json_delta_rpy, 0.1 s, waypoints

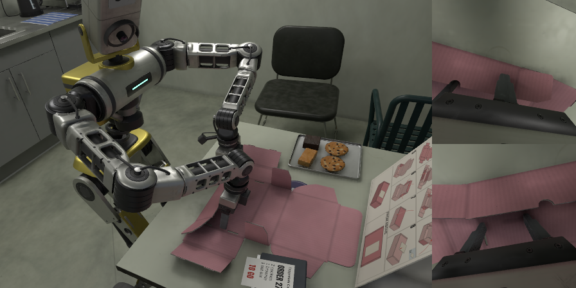R 422 -77 766, -18 -1 -98, -7 100 0, 80. L 354 79 789, 1 0 -100, -9 100 0, 0. Base. Camera 737 -702 1521, -39 72 -58, 89 45 -6

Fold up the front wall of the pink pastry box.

{"right": {"position": {"x": -5.4, "y": -1.0, "z": -11.9}, "rotation": {"roll": 0.1, "pitch": 1.9, "yaw": 0.5}}, "left": {"position": {"x": 1.5, "y": -0.2, "z": -17.0}, "rotation": {"roll": 0.1, "pitch": 0.0, "yaw": 0.1}}, "base": {"forward": 0.6, "left": 0.0, "turn_left": 0.0}}
